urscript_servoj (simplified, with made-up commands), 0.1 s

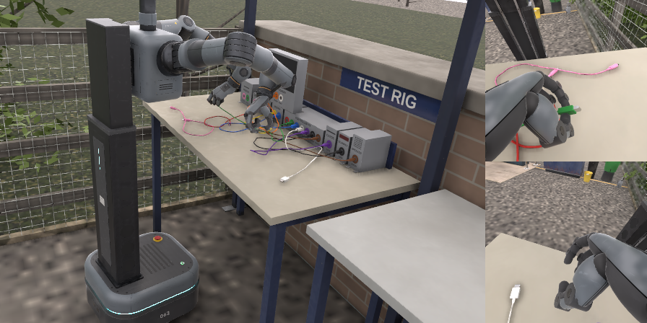R joints 84 110 -105 120 -86 102 45, 280 -437 990, 4 -47 -88, -97 19 -15, 18, tips 17 23 108, 26 71 109, 6 44 75, -13 40 67. L joints 92 34 -117 65 -57 93 54, 494 162 900, 7 47 -88, 98 11 14, 0, tips 17 -34 107, 25 -54 109, 6 -45 62, -14 -43 56. Torso joints 677. Base. Camera -771 -1588 1568, 59 70 -41, 78 -62 7
right: servoj([1.4659, 1.9222, -1.8274, 2.0943, -1.4964, 1.7808, 0.7779])
right: rq_move(207)
right: set_thumb([0.017, 0.023, 0.108])
right: set_index([0.026, 0.071, 0.109])
right: set_middle([0.006, 0.044, 0.075])
right: set_ring([-0.013, 0.040, 0.067])
left: servoj([1.6074, 0.5957, -2.0462, 1.1338, -0.9910, 1.6317, 0.9344])
left: rq_move(255)
left: set_thumb([0.017, -0.034, 0.107])
left: set_index([0.025, -0.054, 0.109])
left: set_middle([0.006, -0.045, 0.062])
left: set_ring([-0.014, -0.043, 0.056])
set_torso([0.677])
set_base([0.000, 0.000, 0.0000])

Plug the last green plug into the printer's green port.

right: servoj([1.4662, 1.9223, -1.8272, 2.0952, -1.4962, 1.7812, 0.7791])
right: rq_move(206)
right: set_thumb([0.017, 0.022, 0.108])
left: servoj([1.6074, 0.5976, -2.0460, 1.1355, -0.9917, 1.6310, 0.9337])
left: set_thumb([0.020, -0.043, 0.104])
left: set_index([0.024, -0.045, 0.104])
left: set_middle([0.006, -0.046, 0.062])
left: set_ring([-0.014, -0.043, 0.055])
set_base([0.000, 0.000, 0.0002])
